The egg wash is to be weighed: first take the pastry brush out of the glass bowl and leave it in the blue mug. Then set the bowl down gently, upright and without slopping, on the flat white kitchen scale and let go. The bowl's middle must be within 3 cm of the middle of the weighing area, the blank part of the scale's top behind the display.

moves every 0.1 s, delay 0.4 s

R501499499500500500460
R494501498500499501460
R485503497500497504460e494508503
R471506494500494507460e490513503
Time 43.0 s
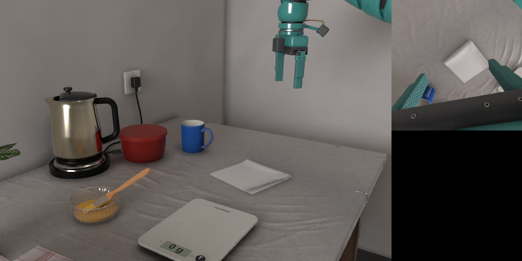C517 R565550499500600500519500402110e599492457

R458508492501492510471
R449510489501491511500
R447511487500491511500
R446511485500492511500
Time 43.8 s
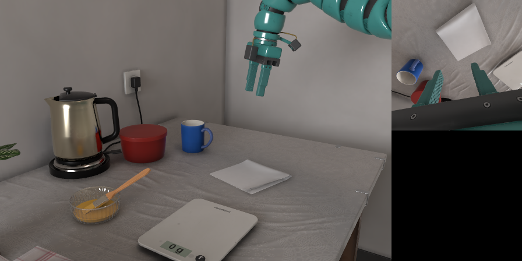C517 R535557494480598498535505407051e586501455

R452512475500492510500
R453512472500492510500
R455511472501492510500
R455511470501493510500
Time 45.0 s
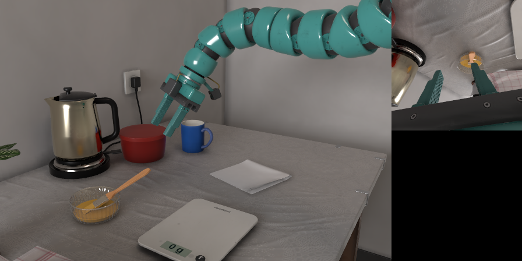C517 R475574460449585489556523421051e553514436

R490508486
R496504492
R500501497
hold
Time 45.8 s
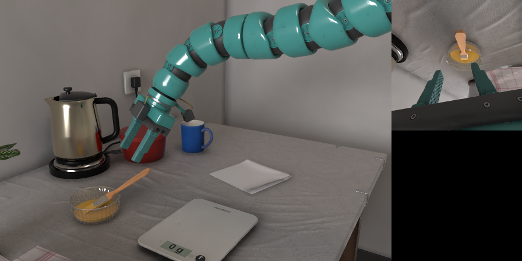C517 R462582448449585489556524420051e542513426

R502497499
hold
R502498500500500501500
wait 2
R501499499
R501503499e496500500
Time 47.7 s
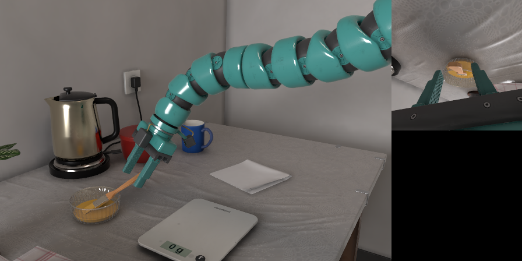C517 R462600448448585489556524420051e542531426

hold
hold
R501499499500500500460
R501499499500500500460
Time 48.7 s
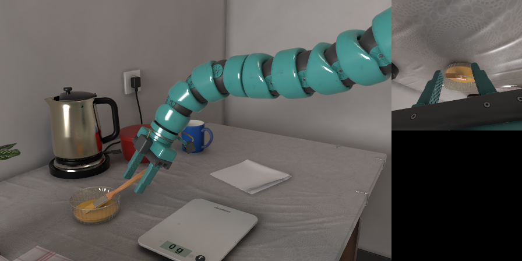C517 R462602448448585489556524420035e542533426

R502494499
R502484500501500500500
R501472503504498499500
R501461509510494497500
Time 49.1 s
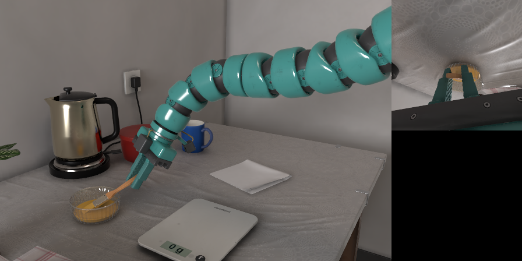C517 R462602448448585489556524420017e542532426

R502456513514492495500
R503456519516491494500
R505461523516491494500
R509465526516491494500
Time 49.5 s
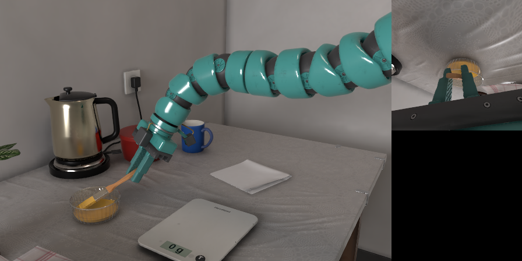C517 R463594449450586492558526423017e543530426

R512468530517491494500
R514471533517491494500
R516473536516491495500
R518475540516491495500
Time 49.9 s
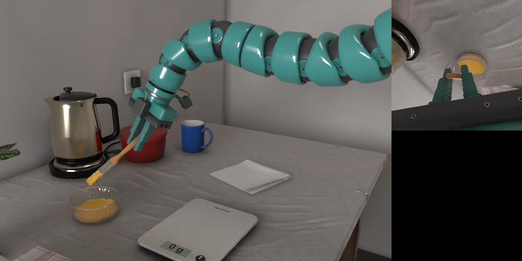C517 R464577457457590506570537439017e540520426

R521478543517491495500
R523481545517492495500
R525483547516492495500
R527485549516492495500
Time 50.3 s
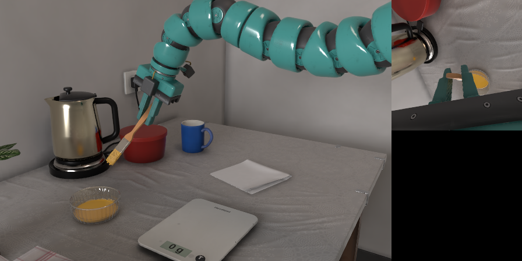C517 R471565472463590522580543459017e541514429

R528488550516492495500
R529491549515492495500
R529492549514492495500
R530493550514493496500
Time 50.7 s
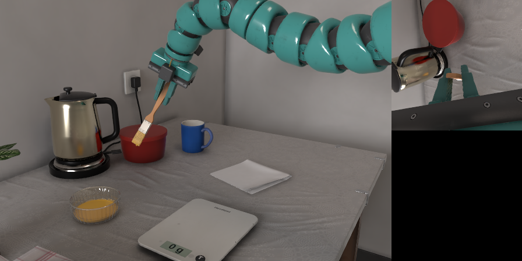C517 R480557492466586539588543480017e547513435

R530495549514493496500
R529496548513493496500
R528498544512494497500
R525500537510495498500
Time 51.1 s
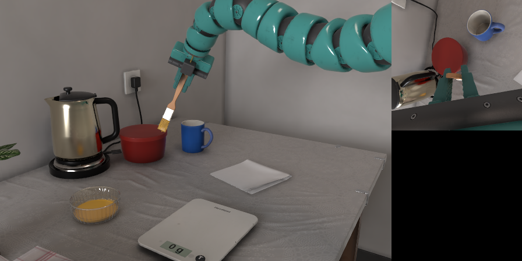C517 R492554514468579553592538500017e554514443

R519499528508496498500
R512498518505498499500
R507498510503499500500
hold
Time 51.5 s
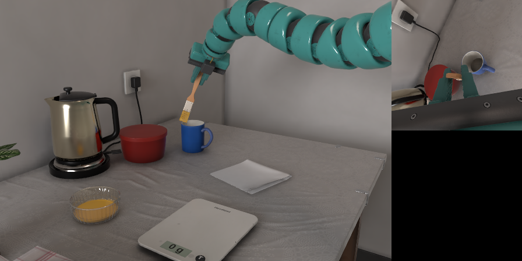C517 R504554534466570563594531515017e561516450

hold
hold
hold
hold
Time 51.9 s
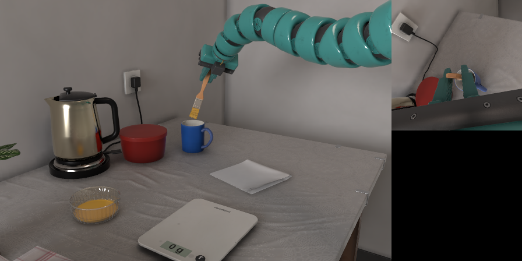C517 R509554541466567566594528520017e563516452

hold
hold
hold
R500505499
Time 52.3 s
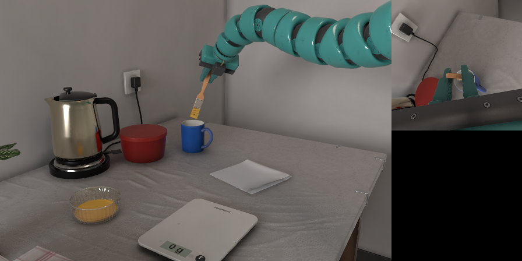C517 R509554541466567566594528520017e563516452

R498514499
R496525500
R495532501
R497534501
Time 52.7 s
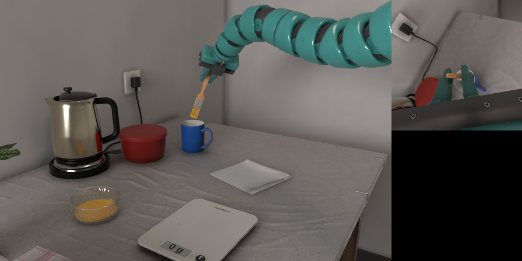C517 R509554541466567566594528520017e563517452

R497532500
R497526500e486492505
R498519500e487487507
R499513499e491489508
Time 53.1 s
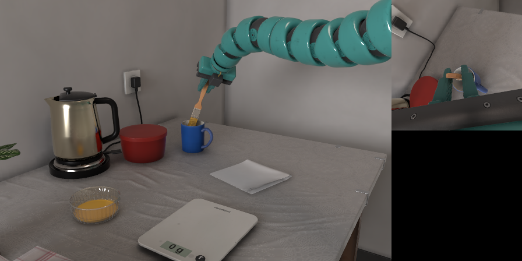C517 R507566542466567566594528520017e559519452

R500506499e495492507
Re498495505
hold
R502498498
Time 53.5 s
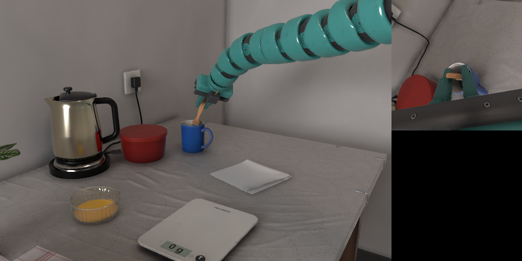C517 R505577543465567566594528520017e554516454

hold
R502498499500500500523
hold
hold
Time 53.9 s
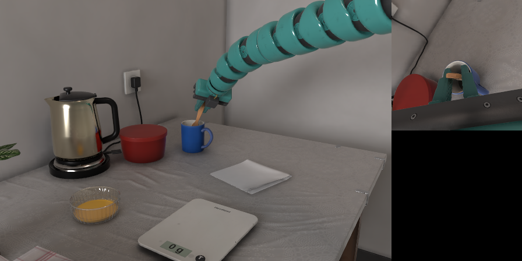C517 R505579543465567566594528520017e553515454

hold
R503498497
R506493491
R508488485e503502481
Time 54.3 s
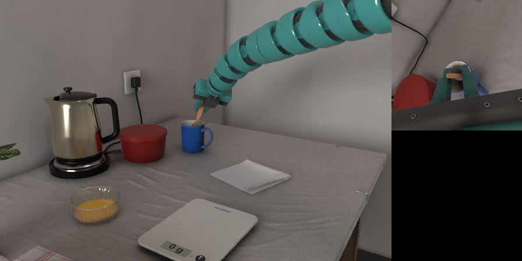C517 R505579543466567566594528520039e553515455

R507484477500498499500e509509476
R503482472500495499500e516513477
R499484468499494498500e516509479
R491488461499493498500e511506479
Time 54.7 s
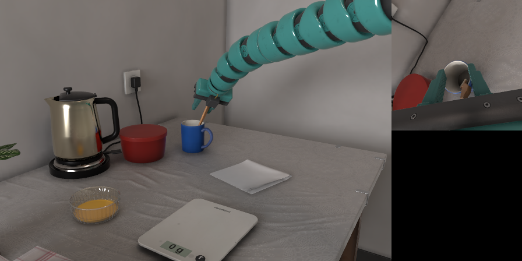C517 R505577540465567566594529520040e554516450

R482493453499491498500e511508479
R477497451499491498500e509509482
R476501452499492498500e508512488
R474504452499492498500e507517494
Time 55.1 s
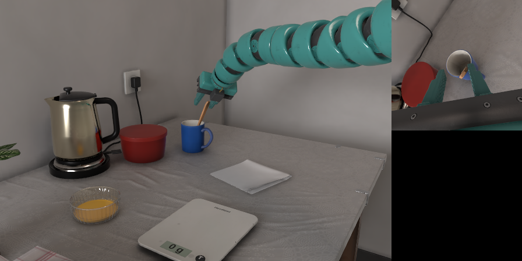C517 R506570529462568563593527527040e561520440

R474506451498493498500e503521497
R473507451498494499500e496520492
R472506452499494500500
R473508452499493499500
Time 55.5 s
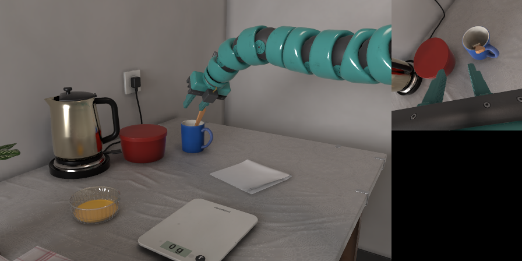C517 R496570509457570558589524538040e565525434

R474510452498494499500
R474510454499494499500
R472511453499494499500
R472513453499494498500
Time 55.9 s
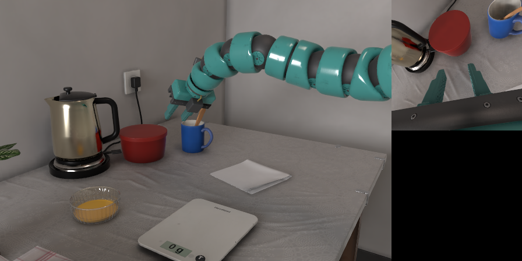C517 R483573488453571552586523546040e562532428

R472514454499494498500
R472515456499494499500
R472516458499494499500
R476519466499494499500
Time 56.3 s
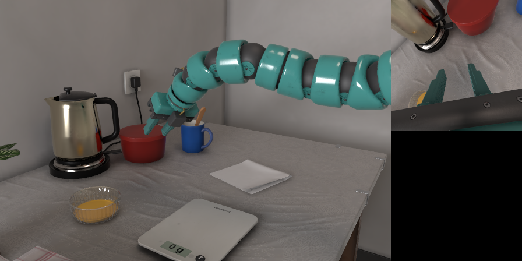C517 R471578469451573547582522553040e554534417

R479518475500494499500
R484514486500496499500
R489510494500497500500
R496505499500498500500
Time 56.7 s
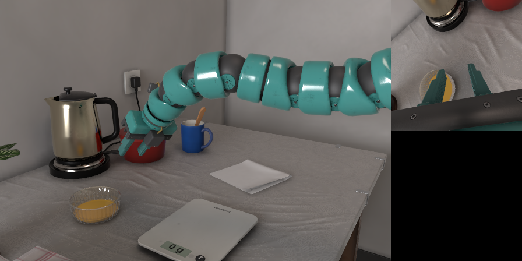C517 R459586451449576541578521560040e544536405

hold
hold
R502499500
hold
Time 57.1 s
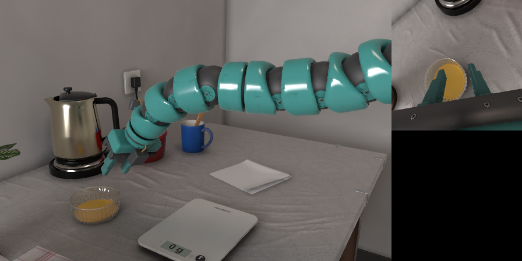C517 R452592446447576538574520564040e537534401

hold
hold
R501499500
hold
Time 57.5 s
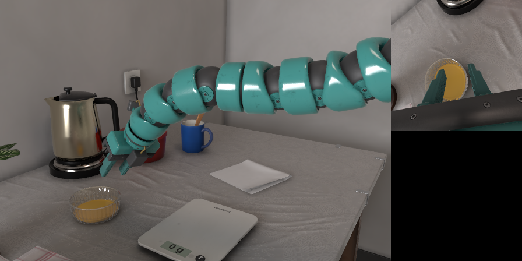C517 R452593446447576537574520565040e537534401

hold
hold
R502502500e498502500
R502509500e498509500
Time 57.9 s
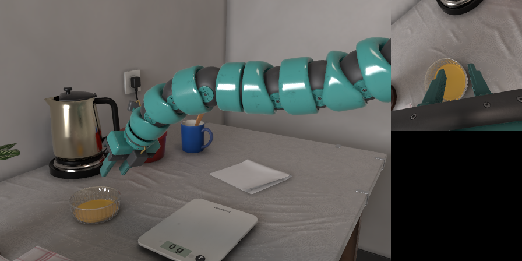C517 R452593446447576537574520565040e537534401

R501517499e497515499
R500521499e496517499
R501517499e497516499
R502516499e498517500
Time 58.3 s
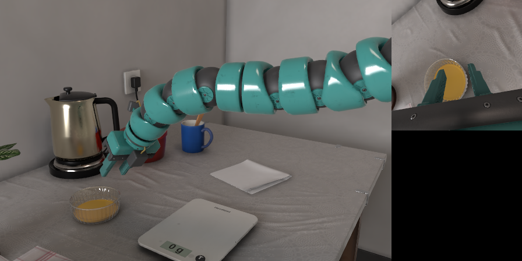C517 R452594446447576537574520565040e537536401

R502515499500500500500e498516500
R501513499e498516500
R501507499e499514501
hold
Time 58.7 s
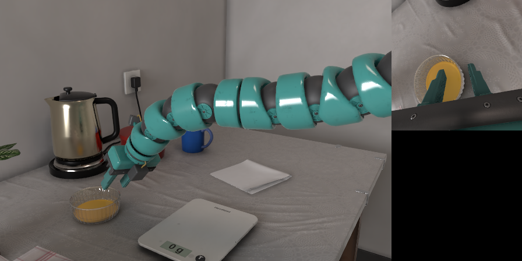C517 R452602446447576537574520565040e537544401

hold
hold
hold
R501499500500500500460
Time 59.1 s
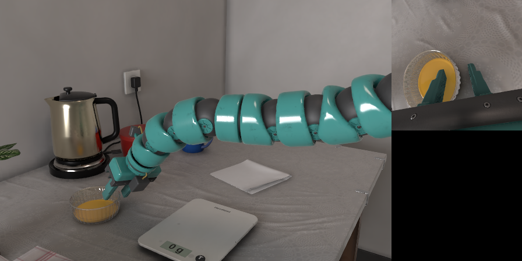C517 R452608446447576537574520565040e538549401

hold
hold
hold
hold
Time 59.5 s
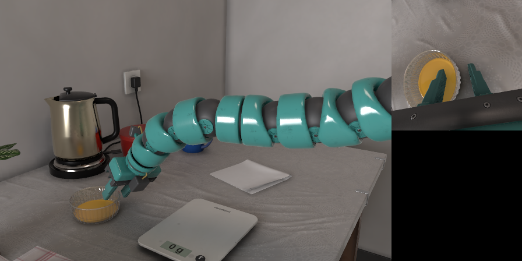C517 R452608446447576537574520565040e537549401

hold
hold
R501496500
R501492499
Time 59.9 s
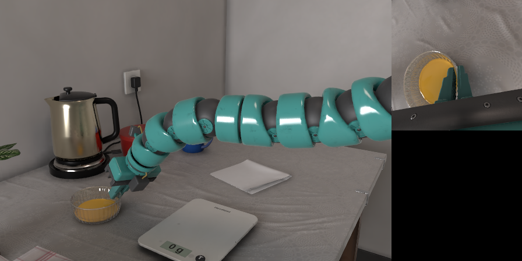C517 R452607446447576537574520565005e537549401

R503484499
R506477498
R512472497500498501500
R519473495500496501500
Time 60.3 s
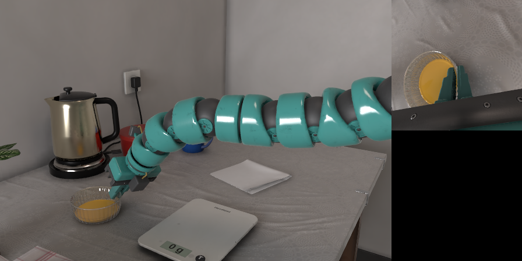C517 R452607446447576537574519565005e537549401

R527478493500493501500
R533484491499492500500
R537489489499491500500e543504526
R542493488499489500500
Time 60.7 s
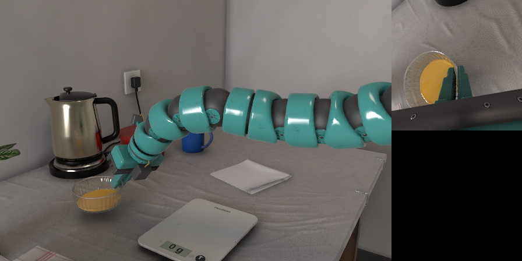C517 R456598445446576537573519566005e546550407

R547495487500488500500
R549497486499488500500
R550500485499487500500
R548502485499487500500
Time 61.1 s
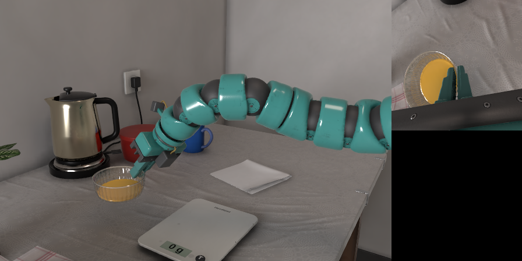C517 R470591441442576530564520574005e565552418

R545504486499487500500
R539506488499488500500
R533510490499489500500
R523514493500492500500
